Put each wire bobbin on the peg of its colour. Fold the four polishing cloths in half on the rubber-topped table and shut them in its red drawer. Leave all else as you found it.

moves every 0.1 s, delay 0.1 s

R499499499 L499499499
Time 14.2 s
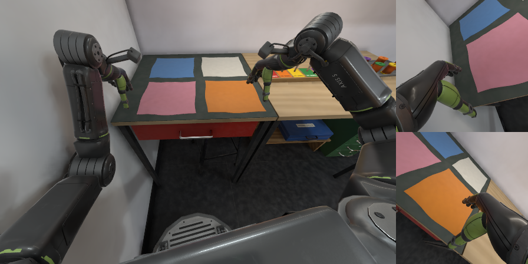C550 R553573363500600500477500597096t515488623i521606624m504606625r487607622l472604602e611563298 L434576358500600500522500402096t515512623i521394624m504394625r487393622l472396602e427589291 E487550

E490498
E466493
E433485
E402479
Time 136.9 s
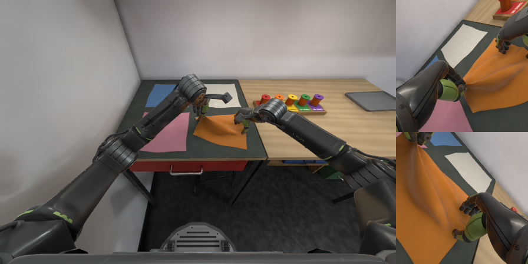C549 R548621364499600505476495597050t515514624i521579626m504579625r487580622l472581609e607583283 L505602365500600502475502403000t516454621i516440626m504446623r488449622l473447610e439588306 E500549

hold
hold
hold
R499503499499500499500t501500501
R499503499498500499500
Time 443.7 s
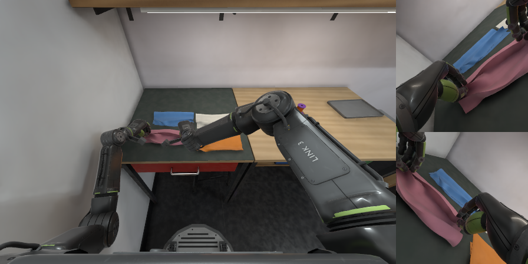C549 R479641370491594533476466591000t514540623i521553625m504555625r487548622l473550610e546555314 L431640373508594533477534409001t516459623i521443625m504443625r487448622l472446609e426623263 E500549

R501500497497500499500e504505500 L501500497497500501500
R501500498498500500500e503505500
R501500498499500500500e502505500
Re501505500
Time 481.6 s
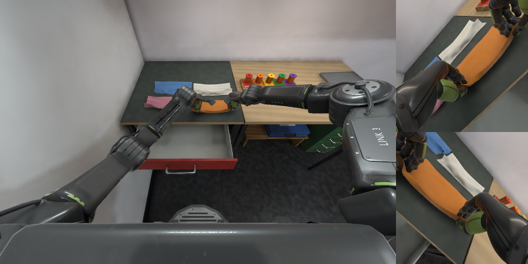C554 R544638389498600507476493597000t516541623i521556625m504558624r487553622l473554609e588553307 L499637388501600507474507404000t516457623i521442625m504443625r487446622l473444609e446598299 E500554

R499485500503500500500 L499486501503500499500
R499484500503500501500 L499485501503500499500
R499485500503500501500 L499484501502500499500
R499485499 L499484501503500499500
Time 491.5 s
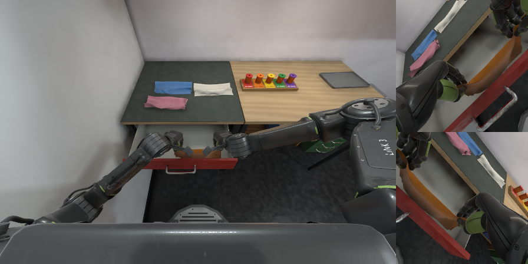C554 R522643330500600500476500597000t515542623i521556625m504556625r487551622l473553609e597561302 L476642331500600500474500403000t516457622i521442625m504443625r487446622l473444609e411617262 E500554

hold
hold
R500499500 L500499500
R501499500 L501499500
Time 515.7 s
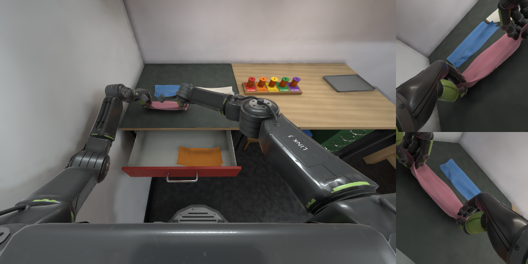C554 R476635389498600507475492597000t516542622i521557624m504558624r488554622l472555609e539569312 L430634393503599511475511404000t516457622i521443625m504444624r488448622l472445609e417601290 E500554

R502484499 L501484499504500499500i500507498
R502484499502500501500 L501483499504500499500
R502484499503500501500 L501483498504500499500
R503484499503500501500 L502484498504500499500l500501500
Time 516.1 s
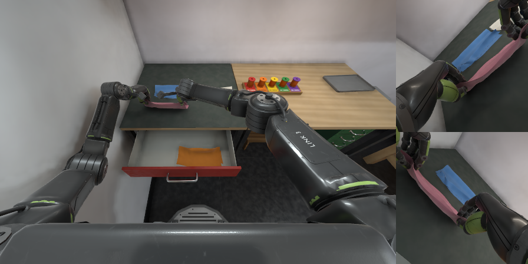C554 R477628389497599512476488596000t516542622i521557624m504558624r488554622l472555609e543566313 L430627393505598518475519405000t516457622i521444625m504444624r488448622l472445609e415602288 E500554

R502483499502500501500 L502484497504500499500
R502484499502500500500 L501484497504500499500
R502484499502500500500 L501484497503500499500
R502484499502500501500 L502485497503500499500
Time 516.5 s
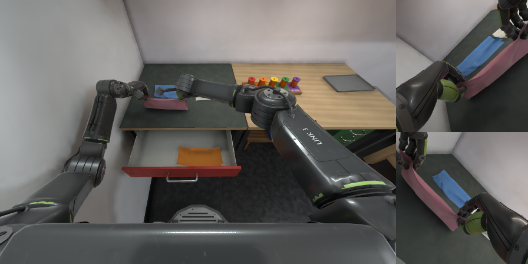C554 R477621390496599515476484596000t516542622i521557624m504558624r488554622l472555609e547563314 L431620393506597524475525406000t516457622i521444625m504444624r488448622l472446609e414603287 E500554

R503486498502500501500 L503486496503500499500
R503487496 L503487495503500499500
R502487496501500500500 L502487494
R502488496501500500500 L502488494502500500500
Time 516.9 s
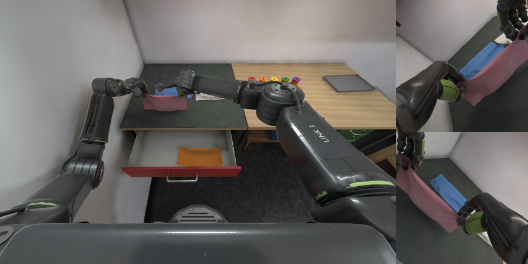C554 R477615389495598518476482595000t516542622i521557624m504558624r488553622l472555609e550560315 L431615391508596528476529407000t516457622i521444625m504444624r488448622l472446609e413603286 E500554

R503489496501500500500 L502490494502500500500
R503490497 L502491495502500500500
R501493497 L501492496
R501496498 L501495497
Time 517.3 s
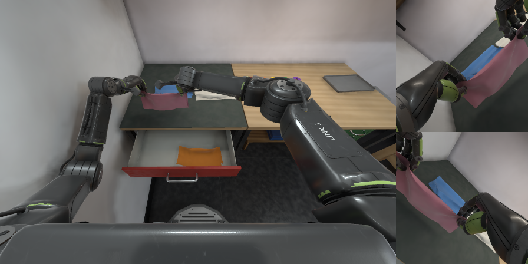C554 R478611388496598519476481595000t516542622i521557624m504558624r488553622l472555609e552557315 L432611389508595531476532408000t516457622i521444625m504444624r488448622l472446609e412604284 E500554

hold
hold
hold
R502498498501500501500
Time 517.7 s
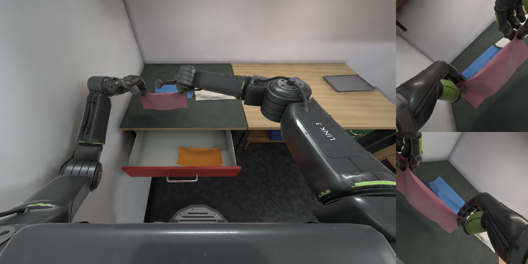C554 R478611388496598519476481595000t516542622i521557624m504558624r488553622l472555609e552557315 L432610389508595531476532408000t516457622i521444625m504444624r488448622l472446609e411604284 E500554

hold
R501499499500500500500
hold
hold
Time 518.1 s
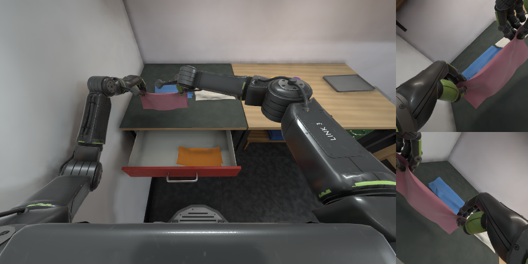C554 R478611388495598519476480595000t516542622i521557624m504558624r488553622l472555609e552557315 L432610389508595531476532408000t516457622i521444625m504444624r488448622l472446609e411604284 E500554

hold
hold
hold
hold
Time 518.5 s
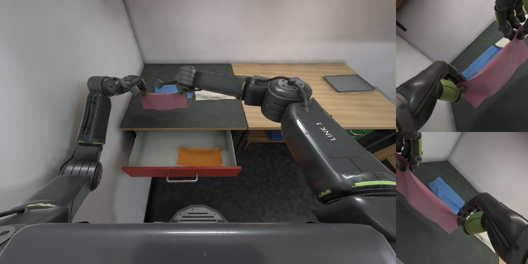C554 R478611388495598519476480595000t516542622i521557624m504558624r488553622l472555609e552557315 L432610389508595531476532408000t516457622i521444625m504444624r488448622l472446609e411604284 E500554

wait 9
Le506502502
Le516506503
Le523508504
Le526507505
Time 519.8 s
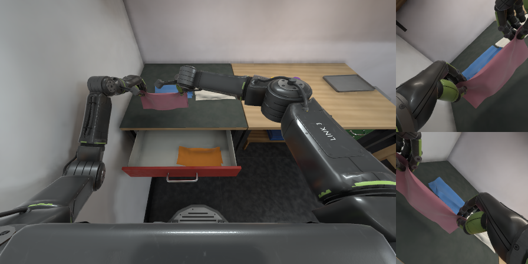C554 R478611388495598519476480595000t516542622i521557624m504558624r488553622l472555609e552557315 L432610389508595531476532408000t516457622i522444625m504444624r488448622l472446609e415605285 E500554

Le524505505
hold
hold
hold
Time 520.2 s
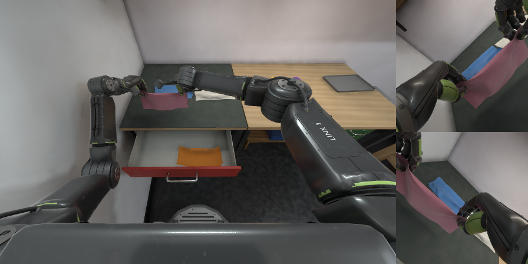C554 R478611388495598519476480595000t516542622i521557624m504558624r488553622l472555609e552557315 L432611389508595531476532408000t516457622i522444625m504444624r488448622l472446609e423608286 E500554

hold
B496500500
B484499500
B468498499
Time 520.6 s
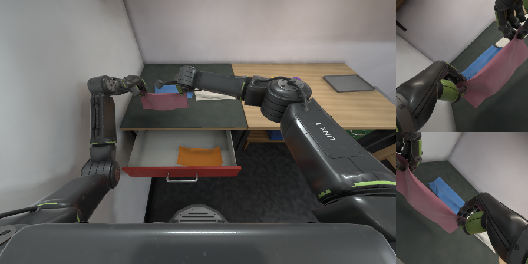C554 R478611388495598519476480595000t516542622i521557624m504558624r488553622l472555609e552557315 L432611389508595530476531408000t516457622i522444625m504444624r488448622l472446609e423608285 E500554

B456497499
B451497499
L501496497501500500500 B455497500
B467498500
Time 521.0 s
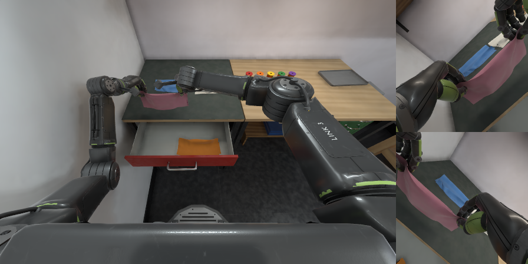C554 R478610387495598520476480595000t516542622i521557624m504558624r488553622l472555609e553557315 L432610388508595531476532408000t516457622i522444625m504444624r488448622l472446609e423608285 E500554

B484499500
hold
hold
hold
